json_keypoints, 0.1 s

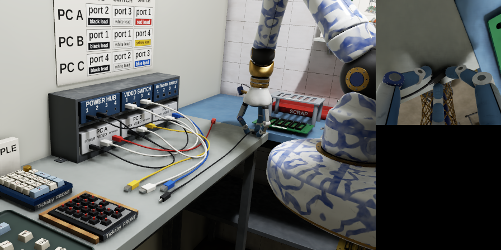R 393 -256 18, 0 -3 -100, -83 -55 2, 27, tips 0 -22 147, 18 12 145, -19 11 146. Base. Camera -36 862 383, 50 -82 -29, -84 -54 6
{"arm": {"points": [392.6, -251.8, 138.2, 412.6, -242.7, 17.9, 373.1, -268.7, 18.7], "thumb": [0.0, -21.7, 146.7], "index": [18.1, 11.6, 144.9], "middle": [-19.1, 10.6, 146.3]}, "base": [0.0, 0.0, 0.000]}

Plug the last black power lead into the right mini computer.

{"arm": {"points": [392.7, -250.5, 132.1, 411.1, -241.1, 11.8, 374.0, -265.7, 12.4], "thumb": [0.0, -16.7, 146.7], "index": [21.1, 12.6, 146.9], "middle": [-15.1, 8.6, 146.3]}, "base": [0.0, 0.1, 0.000]}
